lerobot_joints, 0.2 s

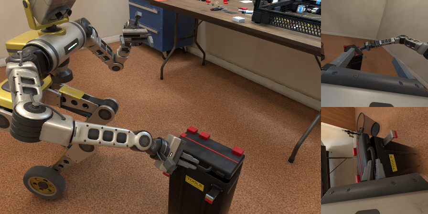R joints 87 58 -112 84 -129 14 105, 634 -318 519, 79 22 -56, -34 -61 -71, 10. L joints 20 31 4 137 -87 67 -15, 362 92 763, 34 -94 -7, -94 -34 4, 110. Torso joints 19. Camera 604 -878 1119, -12 82 -56, 99 15 1
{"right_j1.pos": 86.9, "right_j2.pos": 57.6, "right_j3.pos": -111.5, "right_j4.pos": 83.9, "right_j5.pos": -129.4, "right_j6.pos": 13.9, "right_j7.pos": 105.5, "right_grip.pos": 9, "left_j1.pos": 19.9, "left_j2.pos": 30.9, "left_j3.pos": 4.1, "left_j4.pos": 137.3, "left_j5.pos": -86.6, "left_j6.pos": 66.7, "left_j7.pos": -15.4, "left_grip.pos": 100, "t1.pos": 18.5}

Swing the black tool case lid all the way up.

{"right_j1.pos": 92.4, "right_j2.pos": 56.2, "right_j3.pos": -111.6, "right_j4.pos": 86.3, "right_j5.pos": -125.4, "right_j6.pos": 22.2, "right_j7.pos": 102.4, "right_grip.pos": 6, "left_j1.pos": 19.8, "left_j2.pos": 30.9, "left_j3.pos": 4.1, "left_j4.pos": 137.3, "left_j5.pos": -86.6, "left_j6.pos": 66.7, "left_j7.pos": -15.5, "left_grip.pos": 100, "t1.pos": 18.7}
